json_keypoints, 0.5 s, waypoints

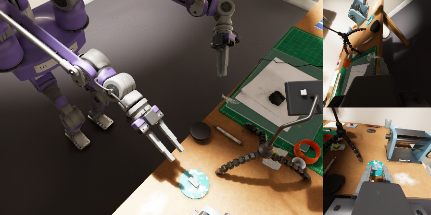R 786 -85 100, 89 -2 -46, -2 -100 0, 28. L 693 292 60, 54 -69 -48, -75 -13 -65, 11. Camera 979 -349 762, -40 43 -81, 74 67 0
{"right": {"points": [680.1, -82.6, 155.5, 786.8, -60.9, 99.7, 785.9, -108.7, 99.8]}, "left": {"points": [628.4, 374.3, 118.6, 681.6, 289.8, 50.2, 705.1, 293.8, 70.8]}}

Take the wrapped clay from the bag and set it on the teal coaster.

{"right": {"points": [678.6, -82.8, 156.7, 785.1, -61.0, 100.8, 784.2, -108.8, 100.7]}, "left": {"points": [622.2, 382.9, 127.0, 675.2, 298.3, 58.7, 698.7, 302.2, 79.3]}}
